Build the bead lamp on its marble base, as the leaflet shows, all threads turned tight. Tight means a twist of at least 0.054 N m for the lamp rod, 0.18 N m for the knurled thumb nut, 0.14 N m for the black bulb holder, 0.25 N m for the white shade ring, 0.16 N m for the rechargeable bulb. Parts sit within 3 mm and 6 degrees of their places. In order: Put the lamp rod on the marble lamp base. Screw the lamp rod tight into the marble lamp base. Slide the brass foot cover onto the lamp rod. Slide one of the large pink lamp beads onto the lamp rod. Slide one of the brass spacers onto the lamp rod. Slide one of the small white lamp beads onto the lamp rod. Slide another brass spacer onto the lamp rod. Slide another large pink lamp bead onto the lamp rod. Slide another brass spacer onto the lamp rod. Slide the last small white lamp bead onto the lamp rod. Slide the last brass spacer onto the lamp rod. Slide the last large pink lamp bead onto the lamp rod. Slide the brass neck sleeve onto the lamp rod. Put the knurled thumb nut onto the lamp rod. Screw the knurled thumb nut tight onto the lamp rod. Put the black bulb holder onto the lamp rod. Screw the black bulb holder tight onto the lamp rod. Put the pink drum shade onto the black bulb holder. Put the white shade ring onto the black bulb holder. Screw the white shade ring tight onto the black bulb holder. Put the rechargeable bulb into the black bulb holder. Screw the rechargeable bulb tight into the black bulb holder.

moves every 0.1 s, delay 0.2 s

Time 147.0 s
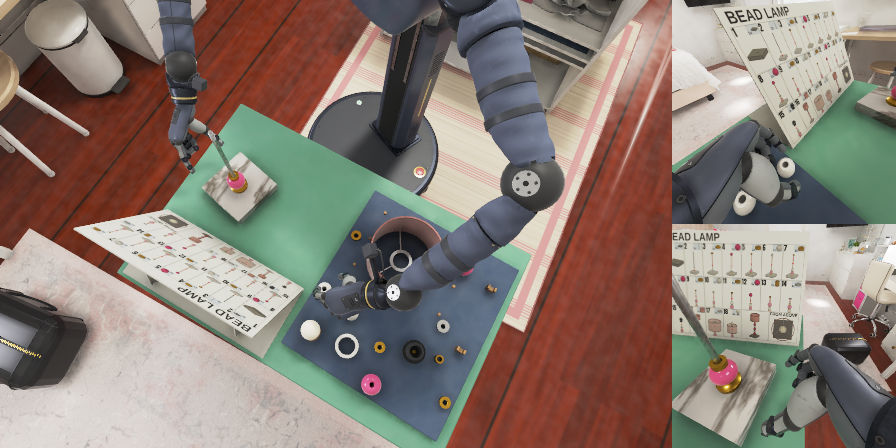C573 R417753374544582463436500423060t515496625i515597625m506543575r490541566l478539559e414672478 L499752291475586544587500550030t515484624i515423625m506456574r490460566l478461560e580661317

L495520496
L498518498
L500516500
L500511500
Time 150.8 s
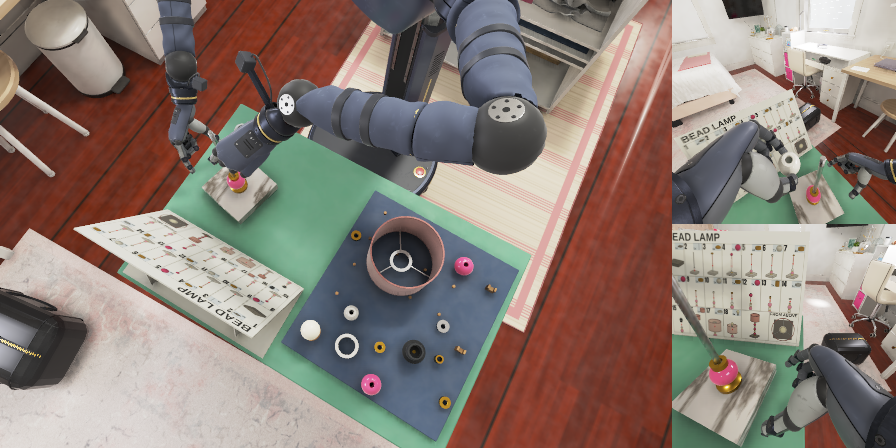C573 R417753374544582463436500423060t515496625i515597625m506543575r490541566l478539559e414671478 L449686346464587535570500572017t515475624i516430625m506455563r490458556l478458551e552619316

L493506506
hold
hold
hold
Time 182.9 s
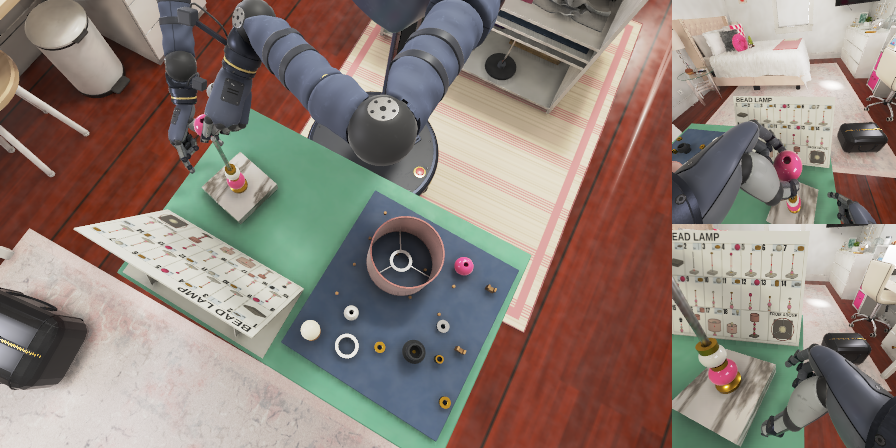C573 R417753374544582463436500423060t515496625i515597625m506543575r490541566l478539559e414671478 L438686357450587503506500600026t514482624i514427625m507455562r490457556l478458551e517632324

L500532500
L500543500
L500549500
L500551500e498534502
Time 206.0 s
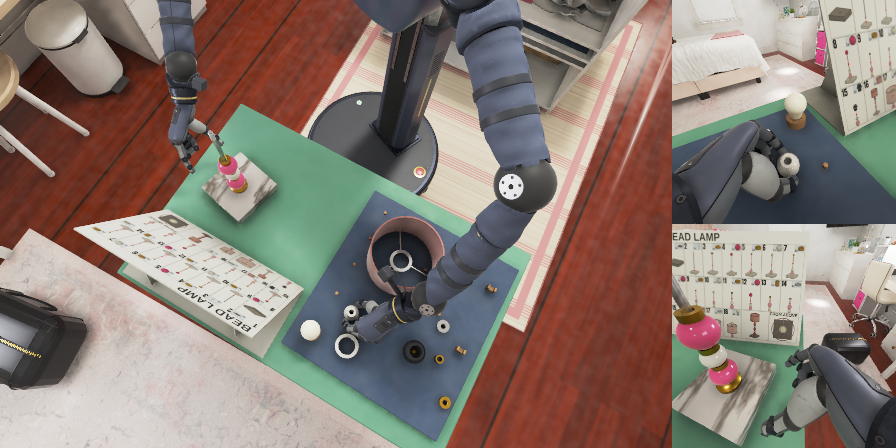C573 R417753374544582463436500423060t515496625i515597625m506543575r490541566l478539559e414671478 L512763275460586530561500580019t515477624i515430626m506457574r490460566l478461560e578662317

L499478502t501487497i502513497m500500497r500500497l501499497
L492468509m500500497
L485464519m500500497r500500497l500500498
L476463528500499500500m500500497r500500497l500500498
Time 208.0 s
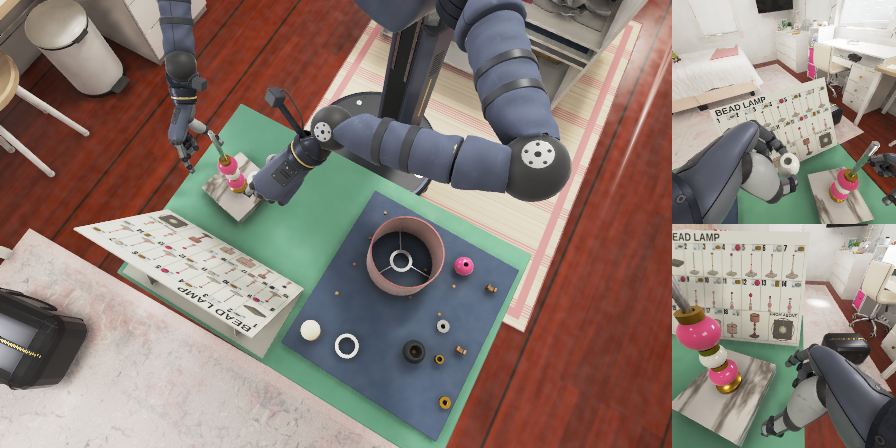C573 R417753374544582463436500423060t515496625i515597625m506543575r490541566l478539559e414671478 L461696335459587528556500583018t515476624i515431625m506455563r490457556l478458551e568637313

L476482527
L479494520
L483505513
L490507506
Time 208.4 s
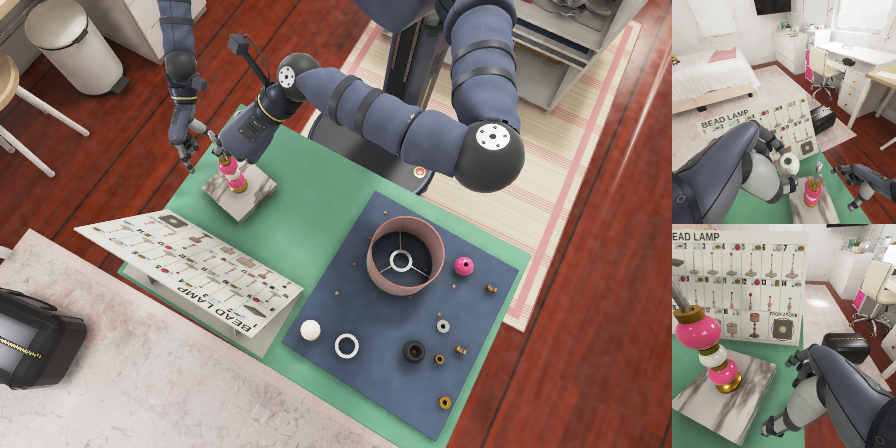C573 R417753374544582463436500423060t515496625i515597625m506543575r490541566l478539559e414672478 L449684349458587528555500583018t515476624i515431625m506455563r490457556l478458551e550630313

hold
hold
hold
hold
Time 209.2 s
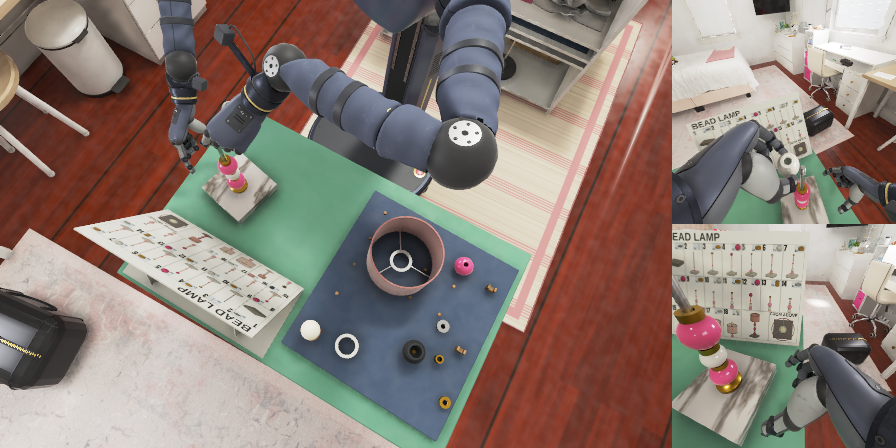C573 R417753374544582463436500423060t515496625i515597625m506543575r490541566l478539559e414672478 L443685353458586528555500583018t515476624i515431625m506455563r490457556l478458551e542631315

L496509503
L500512501e496502501
L501517500e498504500
L500522500e497509500
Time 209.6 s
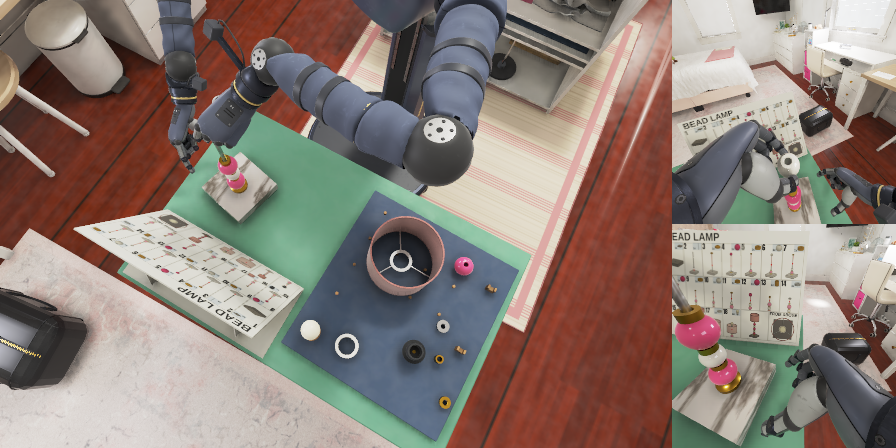C573 R417753375544582463436500423060t515496625i515597625m506543575r490541566l478539559e414672478 L439688357458587527554500584018t516476624i515432625m506455563r490457556l478458551e535632316

L499532500e497517499
L500541500e495521500
L501545500e494524501
L500542500e495524502
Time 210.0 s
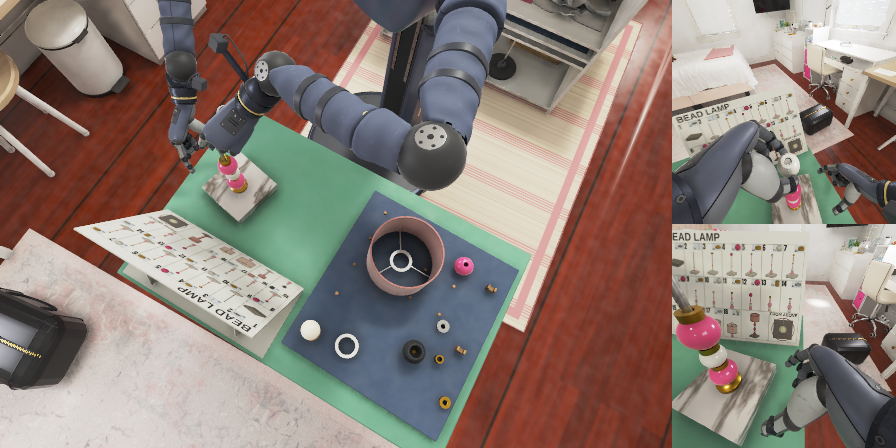C573 R417753374544582463436500423060t515496625i515597625m506543575r490541566l478539559e414671478 L439697357458587528555500584018t516476624i515432625m506455563r490457556l478458551e534637316

L500534500e496519502
L500524501
L501517501
L500511500
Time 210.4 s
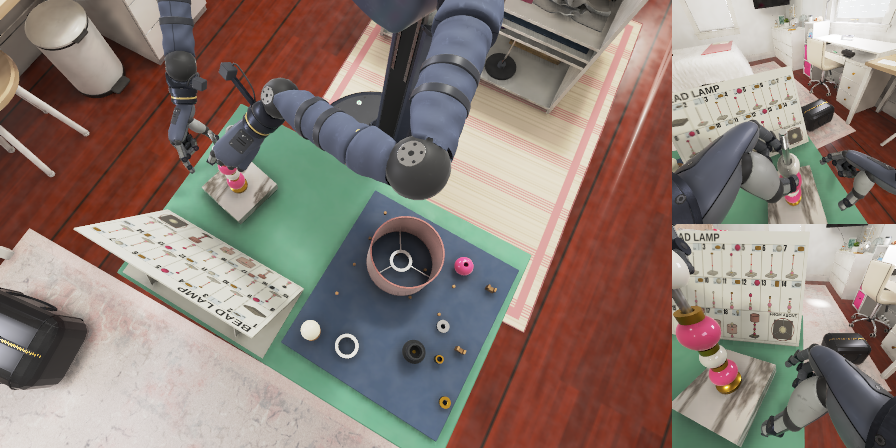C573 R417753374544582463436500423060t515496625i515597625m506543575r490541566l478539559e414671478 L439714357458587528555500584018t516476624i515432625m506455563r490457556l478458551e532647317

L500506500
L500503500
hold
hold
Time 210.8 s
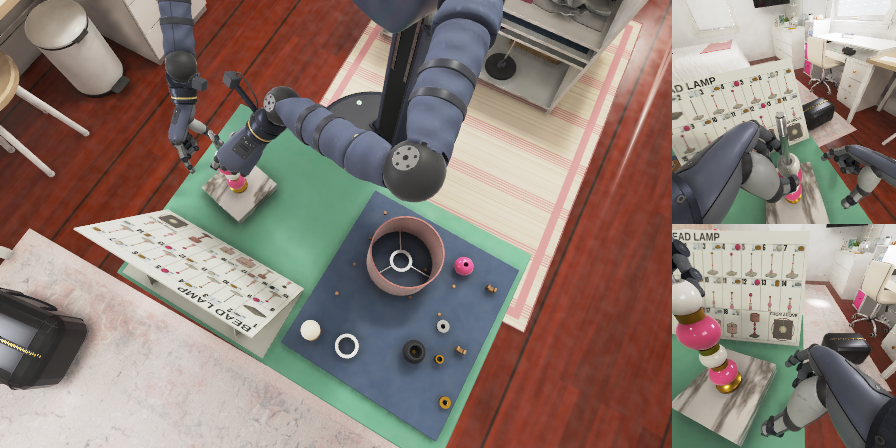C573 R417753374544582463436500423060t515496625i515597625m506543575r490541566l478539559e414672478 L439719357458587528554500584018t516476624i515432625m506455563r490457556l478458551e531650317

Lt500494499i500506499
Lt499500500i500501500
Lt500502500i500499500
Lt500503500i500497500
L500500500500499500500t500503500i500496500
L501499500t500507500i500492500m500501503r500501502l500501501
L507494496t500505500m500501506r500503503l501502505
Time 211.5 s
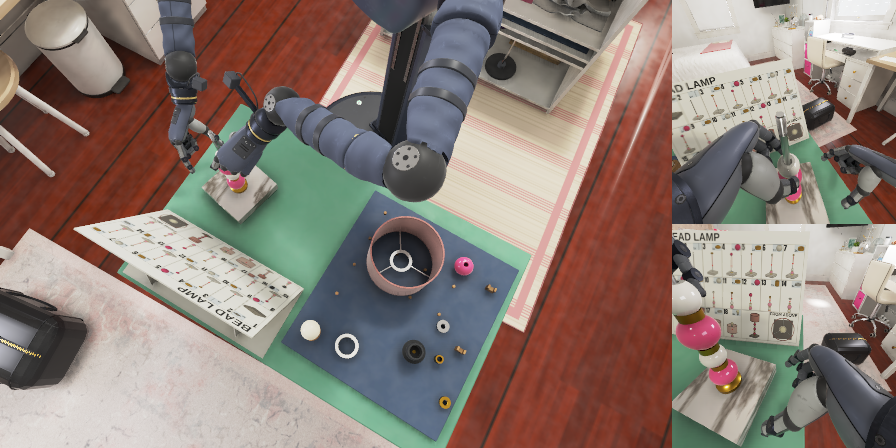C573 R417753374544582463436500423060t515496625i515597625m506543575r490541566l478539559e414672478 L439719357458587527554500584022t515479625i515429625m506455563r490457556l478458551e531650317

L514489491r500502506l500501504
L521483486m500500506r500501504l501502504e527483491
L524480484m500500506r500500503l500501504e532481491
L521482487m500501505r500500502l501501504e529483493
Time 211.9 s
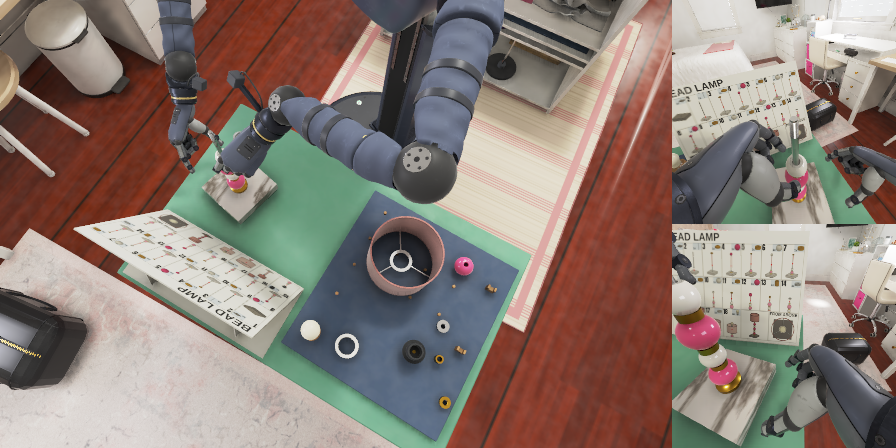C573 R417753374544582463436500423060t515496625i515597625m506543575r490541566l478539559e414672478 L443715354458587527554500584030t515484625i515422626m506456568r490460560l478460555e535649316

L516487491r500500502
L508494495m500500501r500500502
L502499498r500500502l500500501
Lr500500502
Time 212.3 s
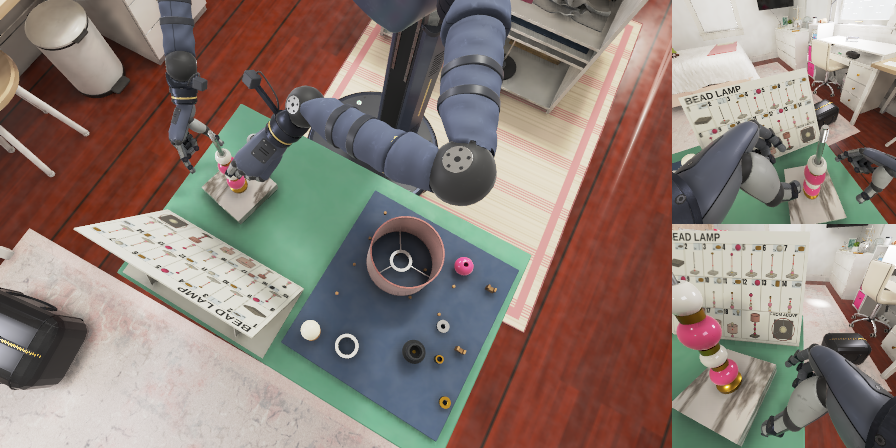C573 R417753374544582463436500423060t515496625i515597625m506543575r490541566l478539559e414671478 L451708349458586527554500584030t515485624i515422626m506457574r490460563l479461559e546643313

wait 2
Lt500503501i500496501
Lt500511501i500487501
Lt500520500i500479499
Lt500523498i500478497
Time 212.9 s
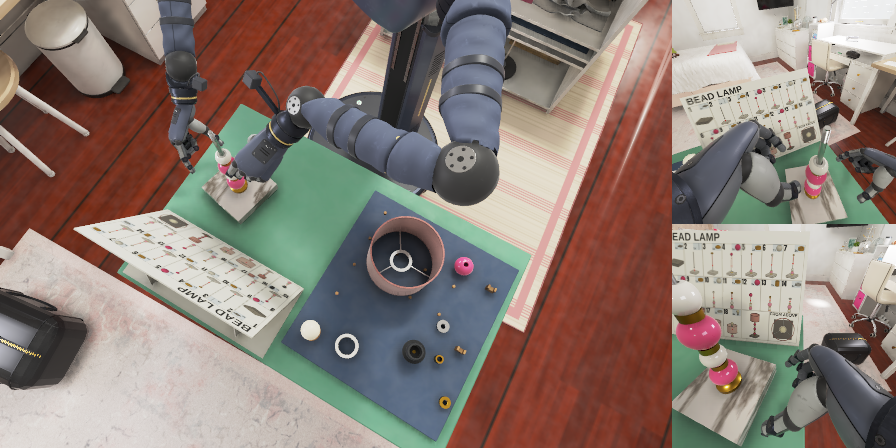C573 R417753374544582463436500423060t515496625i515597625m506543575r490541566l478539559e414671478 L451708349458586527554500584032t515485625i515421626m506456574r490460566l479461559e547642313

Lt500517497
Lt500509498
hold
hold
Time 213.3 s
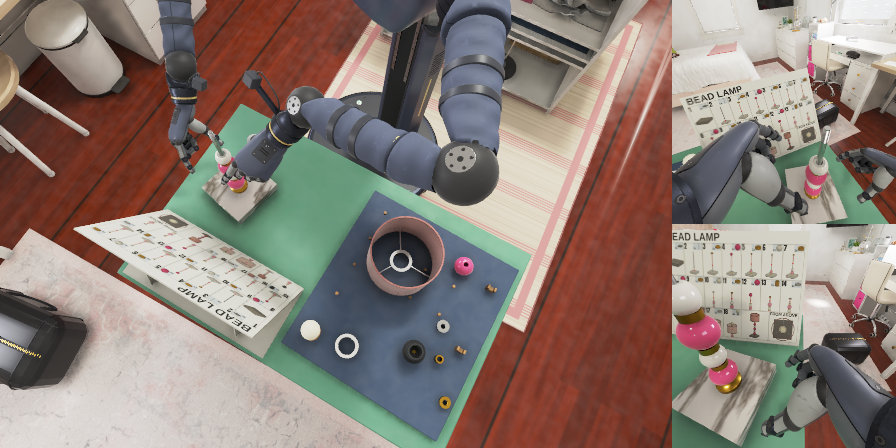C573 R417753374544582463436500423060t515496625i515597625m506543575r490541566l478539559e414671478 L451708349458587527554500584068t515509624i515396624m506456574r490460566l479461559e547642313

hold
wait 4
L508504491500497500500t500496501i500509502
L518508481500493501500t500488501i500517498
L529512470500489501500t500488501i500516496
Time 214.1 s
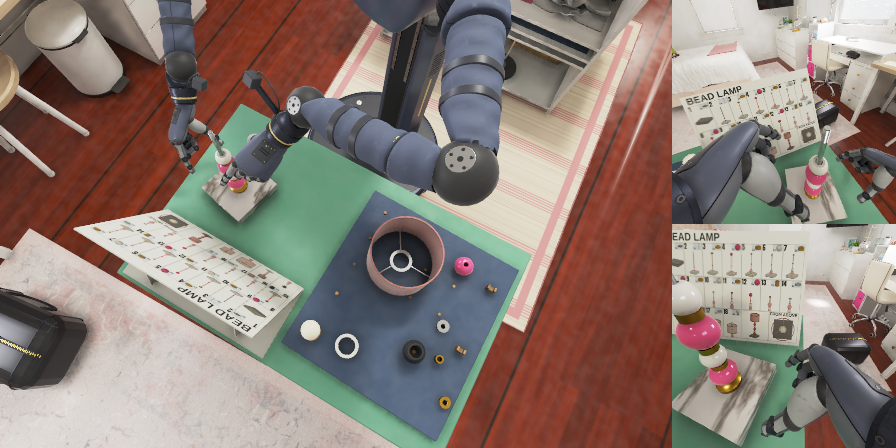C573 R417753374544582463436500423060t515496625i515597625m506543575r490541566l478539559e414671478 L451708349458586527554500584072t515512623i515395624m506456574r490460566l479461559e547642313

L537515462500487501500t500488499i500513489e540504500
L540517457500485501500t500490493i501512485e544504502
L541518456500484502500t500488486i502511488e544506505
L542519456500484501500t500489484i501505493e543505507
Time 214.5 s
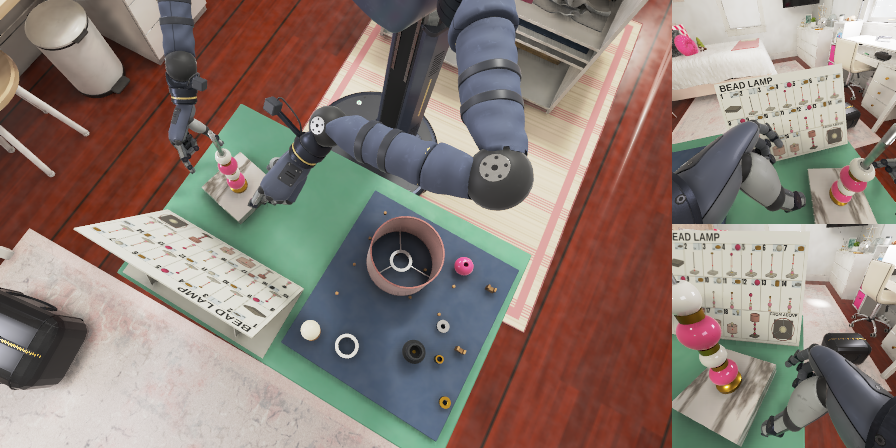C573 R417753374544582463436500423060t515496625i515597625m506543575r490541566l478539559e414671478 L464713334453586519539500592046t515497624i515416617m506456574r490460566l479461559e560645312

L542518455500484501500t501488488i501502498e539503509
L542518454500483501500t499499500i500502500e537500509
L543518455500483501500t499499502i500505499m500500499r500500499l500499499e534499510
L542518455500484502500t500498498i500502500m500500501r500500501l500499500e529501511
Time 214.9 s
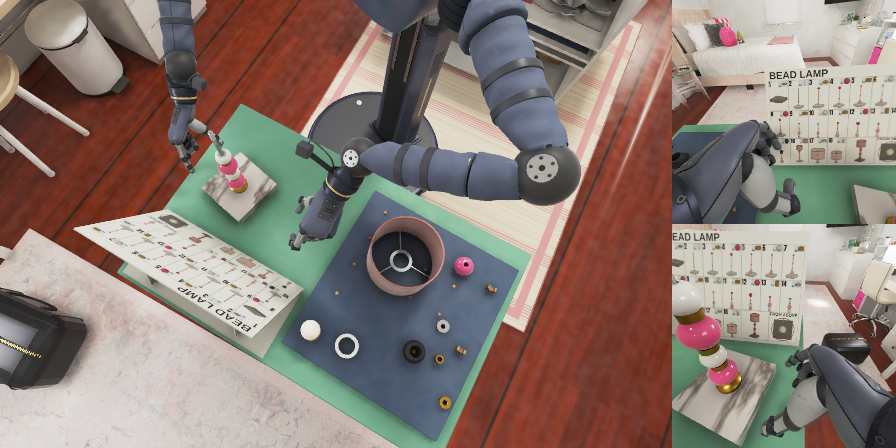C573 R417753374544582463436500423060t515496625i515597625m506543575r490541566l478539559e414671478 L484721312447585506512500599027t516482608i517425607m506456574r490460566l479461559e582647316

L541518455500484502500t500498497m500501500r500499500e524500510
L541518455500483501500t501501497m500500501r500500501l500500501e519499508
L541517455500483501500t501500499e515499507
L542518455499484501500t500496499i500503500m500500499r500500499l501500499e512500506
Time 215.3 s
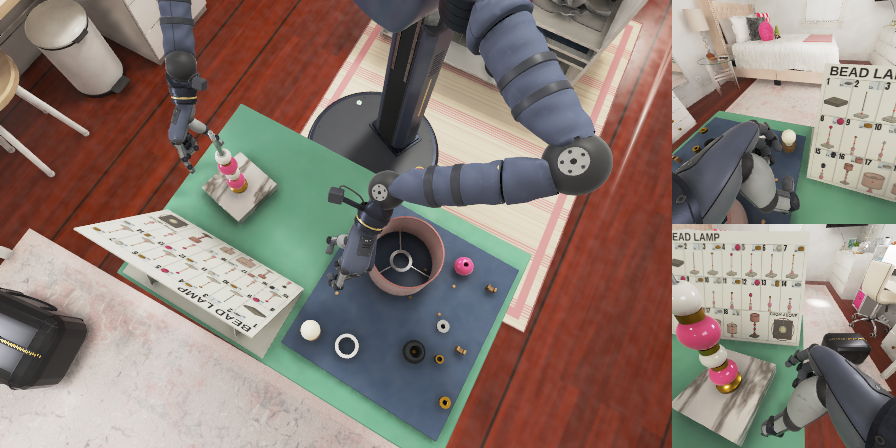C573 R417753374544582463436500423060t515496625i515597625m506543575r490541566l478539559e414671478 L500728294445583495491500600024t516482607i517427607m506457574r490460566l478460559e591648319

L542518455499484501500t500496500i500500501m499500500r499500500l501500500e508500504
L541518455499483501500t500498500i500502500m500500499r500500499
L541518455500483501500i500498500m500500501r500500501
L541518456500484500500
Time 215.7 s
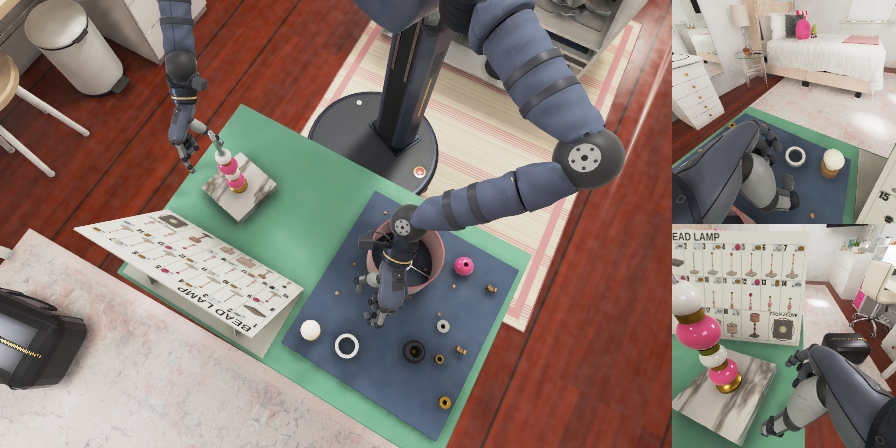C573 R417753374544582463436500423060t515496625i515597625m506543575r490541566l478539559e414672478 L518735274446582481467500595022t516479607i517428608m506457574r490460566l479460559e596648321

L541517455499484501500
L541518455499483501500
L541518455499483501500
L540518455499483501500
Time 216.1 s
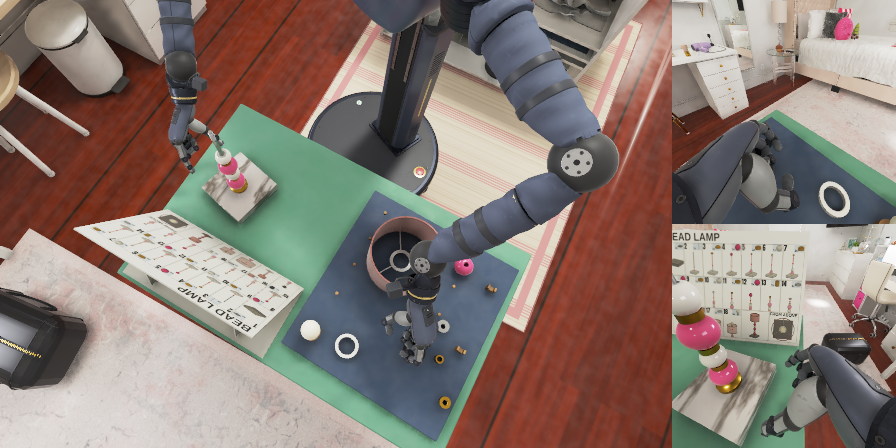C573 R417753374544582463436500423060t515496625i515597625m506543575r490541566l478539559e414672478 L536742254451581468446500584022t516479606i517427607m506457575r490460566l479461560e595649321

L539517456499484500500e486520497
L536516459499485500500e486525499
L533517465499487500500e484525500
L520520478499492500500e484524501
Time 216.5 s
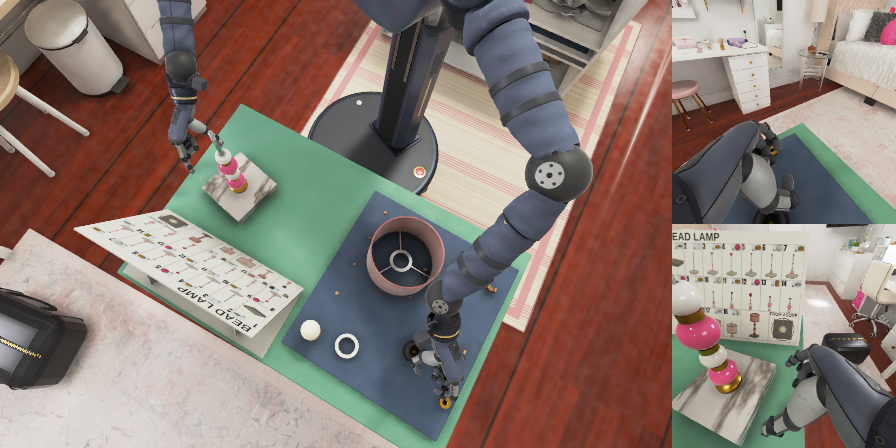C573 R417753374544582463436500423060t515496625i515597625m506543575r490541566l478539559e414672478 L553749235459580457427500569023t516479606i517427607m506457575r490460566l479461560e588655319

L508521491500496500500e489522503
L501515499e495514503
Le500505501
L500501500
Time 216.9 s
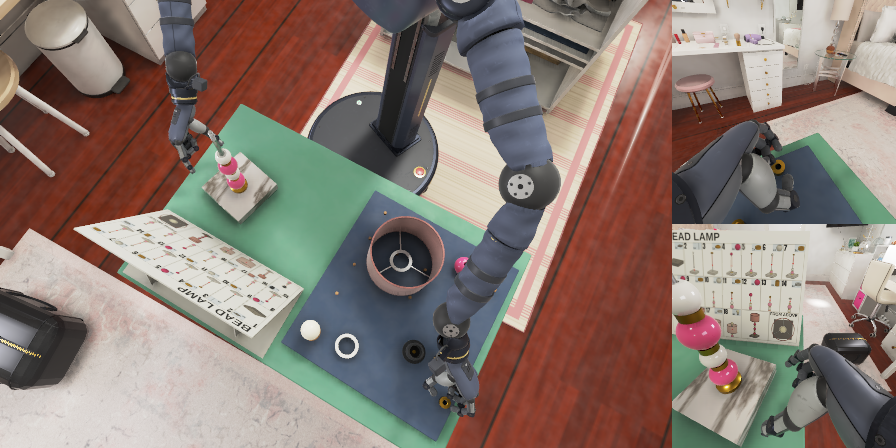C573 R417753374544582463436500423060t515496625i515597625m506543575r490541566l478539559e414672478 L561757226463580452421499561023t516479606i517427607m506457575r490460566l479461560e582667319

L500501500
hold
hold
L503511497
L507521494e488522505
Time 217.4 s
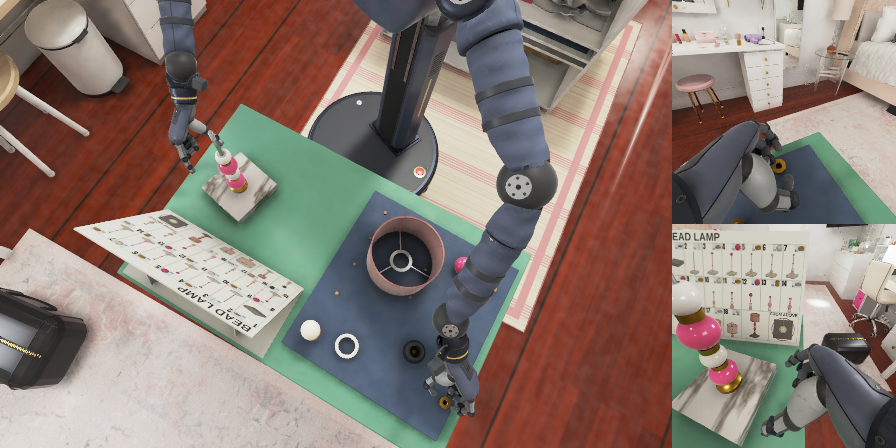C573 R417753374544582463436500423060t515496625i515597625m506543575r490541566l478539559e414672478 L561757226463580452421500561023t516479606i517427607m506457575r490460566l479461560e582668320

L507525494e485527507
L506523496e484525508
L503516498
L502510500
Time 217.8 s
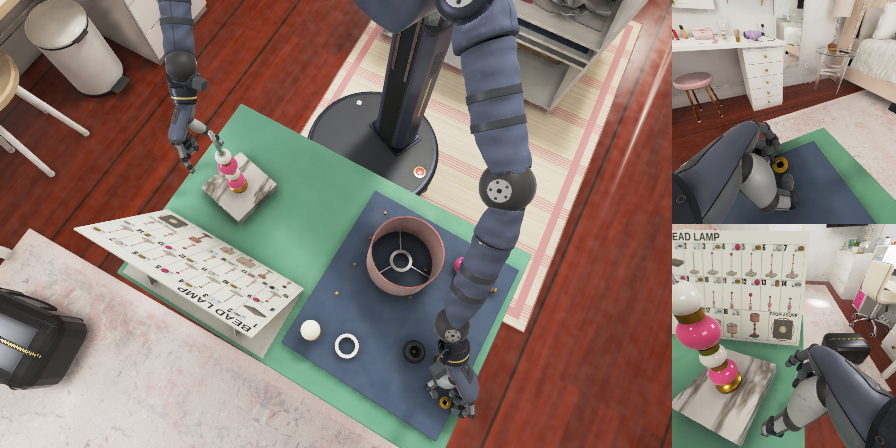C573 R417753374544582463436500423060t515496625i515597625m506543575r490541566l478539559e414672478 L563765224463580452421499561023t516479606i517427607m506457575r490460566l479461560e577676322

hold
hold
L500504499
Ll499501500
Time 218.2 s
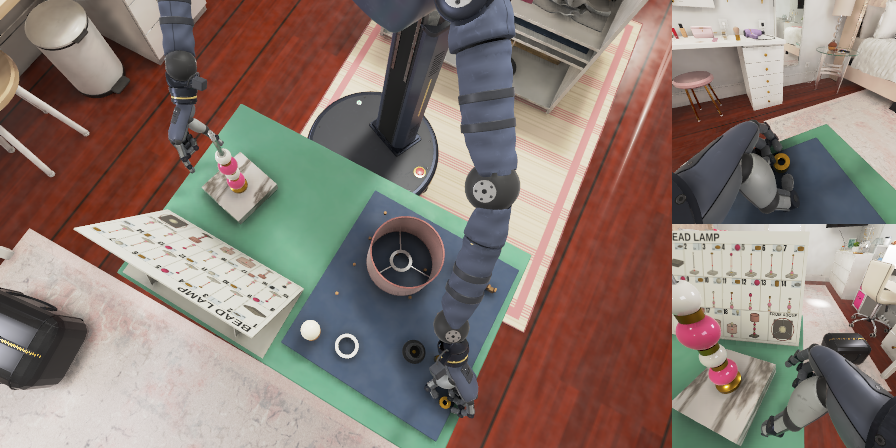C573 R417753375544582463436500423060t515496625i515597625m506543575r490541566l478539559e414671478 L564768224463580452421500561023t516479606i517427607m506457575r490460566l479461560e572682324

hold
hold
Lt501495500i501505500
Ll500499500
Li500505500
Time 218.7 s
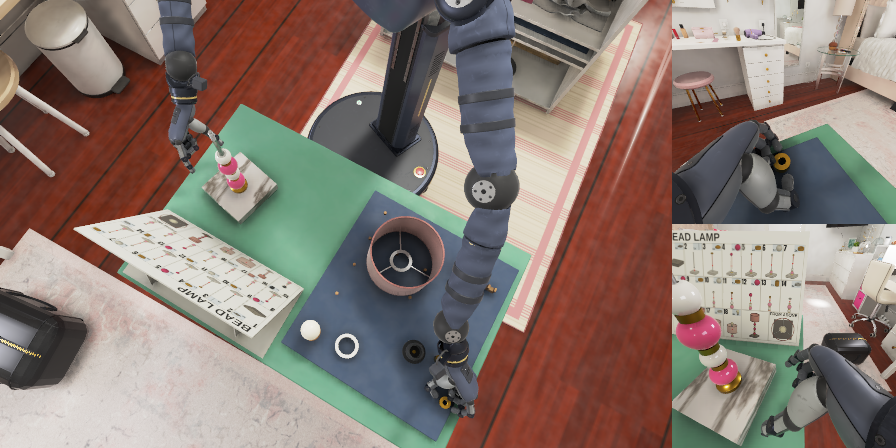C573 R417753375544582463436500423060t515496625i515597625m506543575r490541566l478539559e414672478 L564768224464580452420500561023t516479606i517427607m506457575r490460566l478462559e572682324

Lt500498500i500505500
Li500505500
Lt500498500i501505500
Lt500497500i500505500
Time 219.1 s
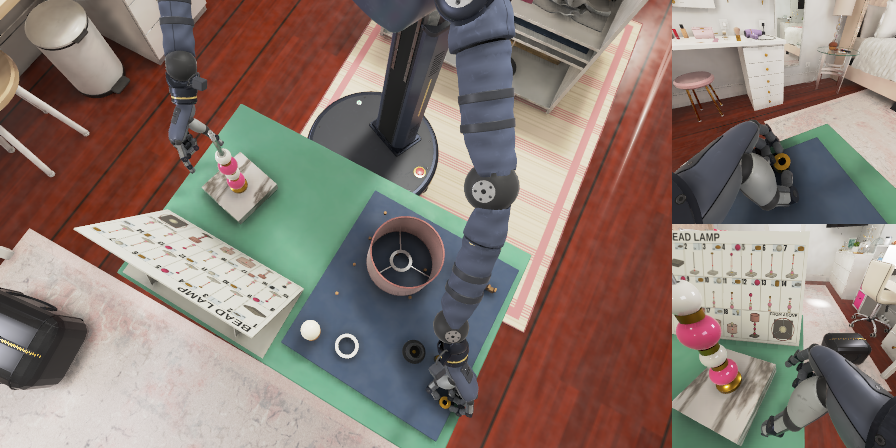C573 R417753375544582463436500423060t515496625i515597625m506543575r490541566l478539559e414671478 L564768224464580452420500561015t517474607i517433608m506457575r490460566l479461559e572682324

Lt500500499i500501499m500500499
Lt500498498i500503498m500500498r500500498l500500499
L499501499t500495498i501505497m500500497r500500497l501500497
L500491499t501494498i501506497m500500497
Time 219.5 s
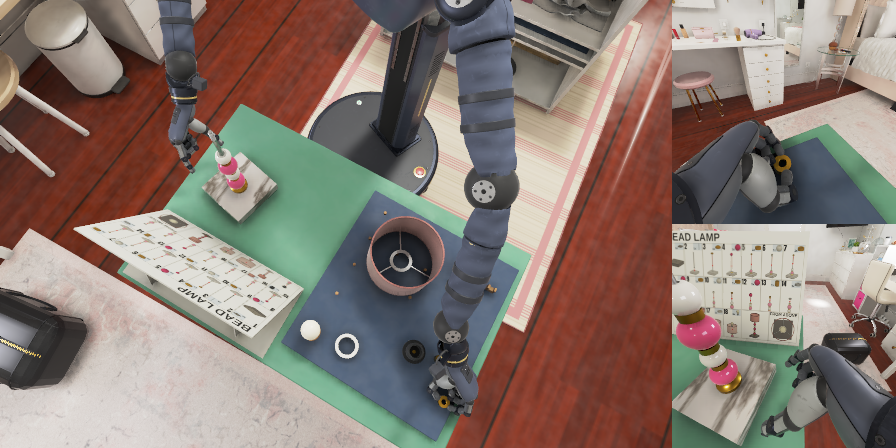C573 R417753375544582463436500423060t515496625i515597625m506543575r490541566l478539559e414671478 L564768224464580452420500561012t517473607i518436608m506457575r490460566l479461559e572682324

L498479500i501506498m500500497r500500497
L492470509500502500500m500500497r500500497l501499498e537467494
L482468520500505500500t500498500i501504499m500500497l500500498
L474469530499507500500m500500497r500500497l500500498
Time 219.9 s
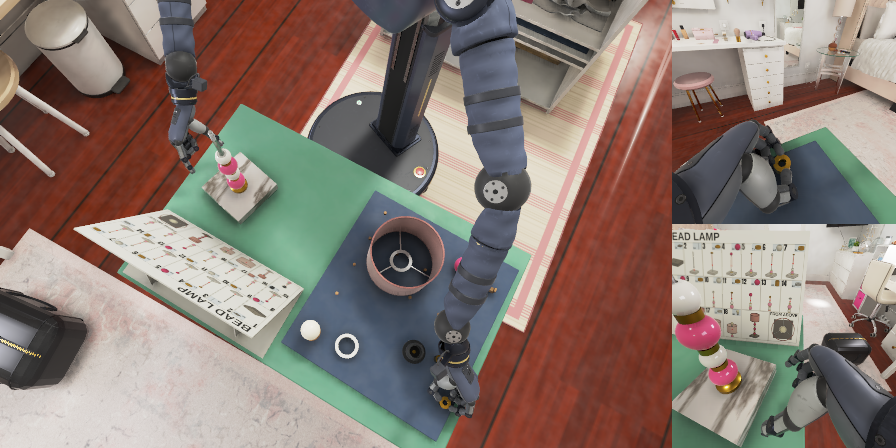C573 R417753374544582463436500423060t515496625i515597625m506543575r490541566l478539559e414671478 L563764224464580452420500561011t518472606i518436608m506457571r490460563l479461556e577677322

L467472538500508501500t500498499i501505498m500500497r500500497l500500498
L463474542500509501500t500497498i501506497m500500497l500499498
L463474542500510500500t500496498i501507497m500500497r500499498
L463475543501510500500t500495498r500499498l500499499
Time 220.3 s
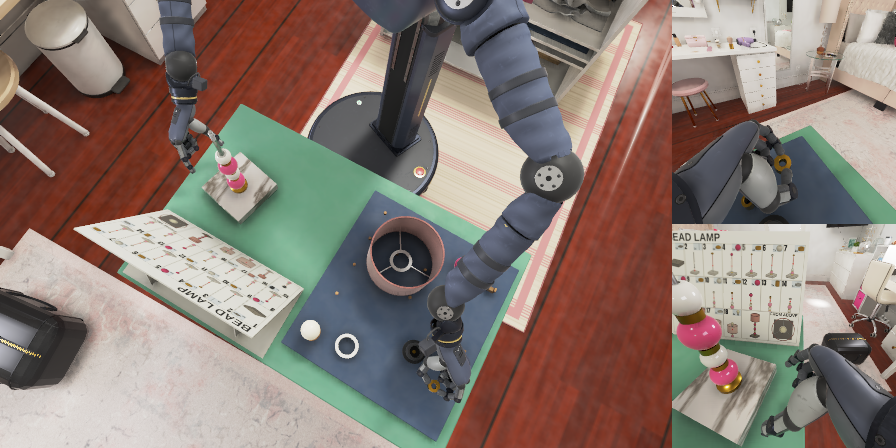C573 R417753374544582463436500423060t515496625i515597625m506543575r490541566l478539559e414671478 L551749238459580456427500568010t518472607i518436608m506457567r490460559l479460553e594660322

L463475543501510500500i501508496m500499498l500499499
L463475542500510500500r499499498l500499499
L463475542500510500500m500499499l500499499
L462475542500510500500r500499499
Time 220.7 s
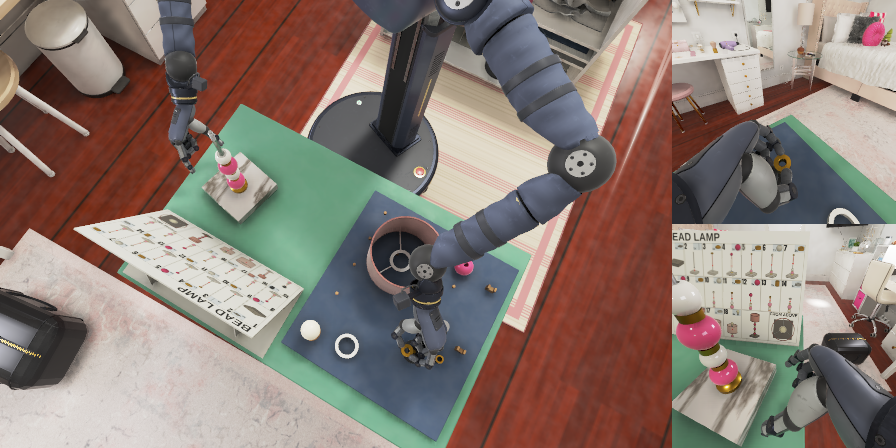C573 R417753374544582463436500423060t515496625i515597625m506543575r490541566l478539559e414671478 L537739255454580461436500577010t518472607i518436608m506456564r490459557l478459552e598654323

L462475542501510501500
L463476543501510501500r500498499
L463477543500509500500
L462478543500509500500
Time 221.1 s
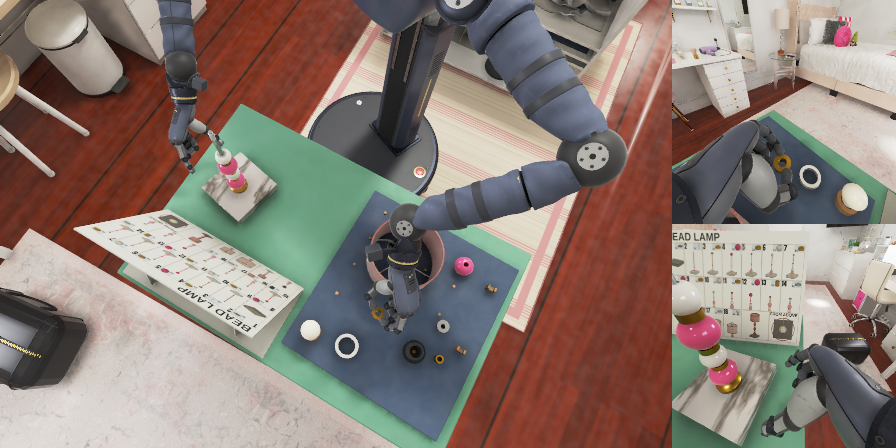C573 R417753374544582463436500423060t515496625i515597625m506543575r490541566l478539559e414671478 L519726275448580469449500586011t518472607i518436608m506455563r490458556l478458551e600651324

L461478542500510500500e486505493
L461478542500510500500e482508492
L461478543500509500500
L462480544501509500500
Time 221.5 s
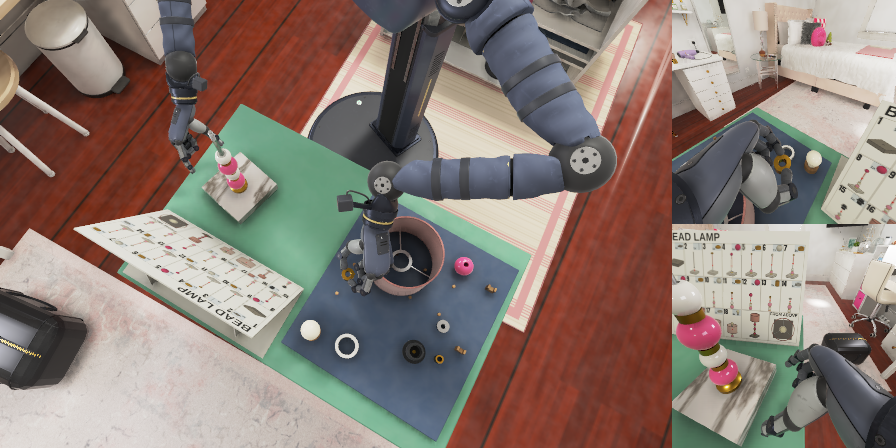C573 R417753374544582463436500423060t515496625i515597625m506543575r490541566l478539559e414671478 L505717292445580475460500591011t518472607i518436608m506455563r490457556l478458551e596654322

L462480543500510501500t500496498
L462480543500510501500t500498499i501505498
L461481543500509500500t500499499i501504498m500500501r500501501l500500501e456516492
L461481543500509500500r500501502l501501501e450514494
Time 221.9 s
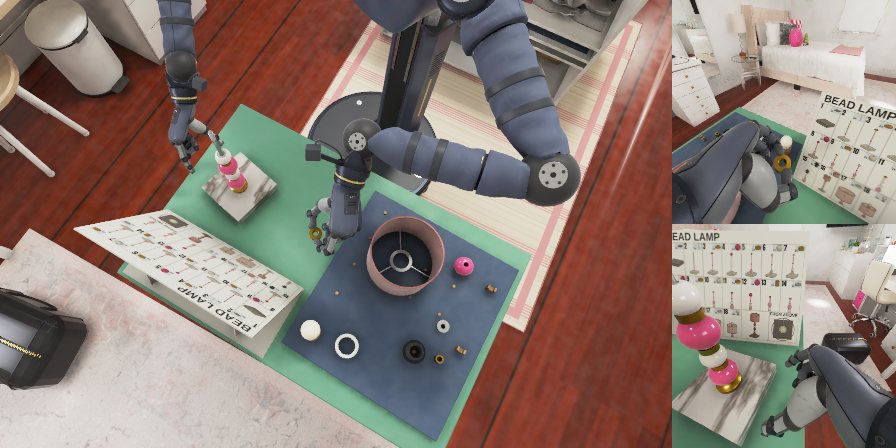C573 R417753374544582463436500423060t515496625i515597625m506543575r490541566l478539559e414672478 L488708310442580483473500596011t518472607i518436608m506455563r490457556l478458551e585661319

L461481544500509500500t499499499m500500502l501501502e447513497
L461481544501509500500r500500502e444509500
L461481544500510500500e441504503
L461482544500510500500e442500505
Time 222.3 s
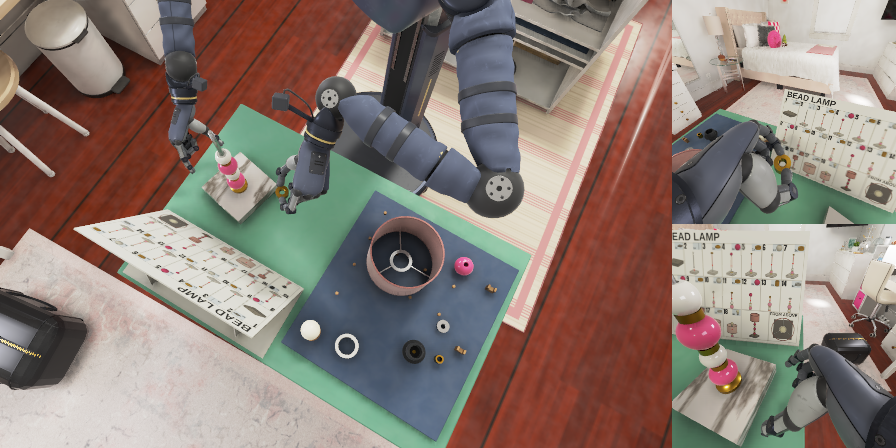C573 R417753374544582463436500423060t515496625i515597625m506543575r490541566l478539559e414671478 L472699329440580491486500599011t518472607i518436608m506455564r490458557l479459552e564668317

L462482543500509500500e443498509
L466486536500508500500e451498512
L470491528500506500500e461499512
L475499517t500499499e472500510
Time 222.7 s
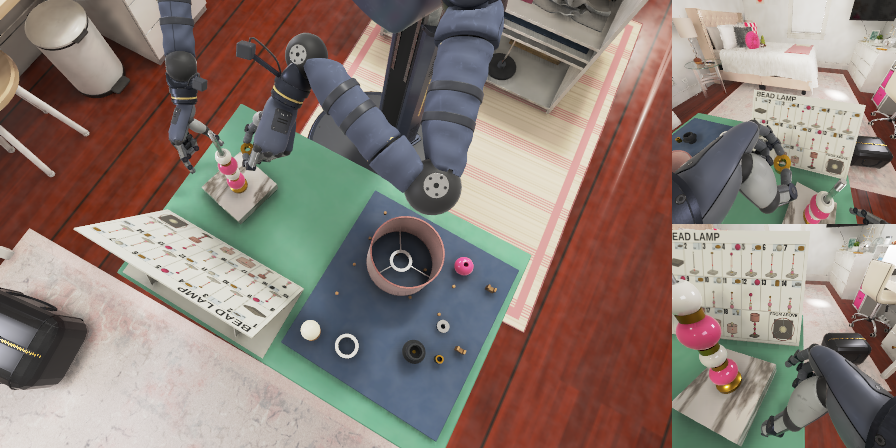C573 R417753374544582463436500423060t515496625i515597625m506543575r490541566l478539559e414671478 L455690348440580500500500600011t517472607i518436608m506455565r490458559l479459553e539669319

L479506507500502501500m500501501e483501508
L488507501e494501503
L496504500
hold
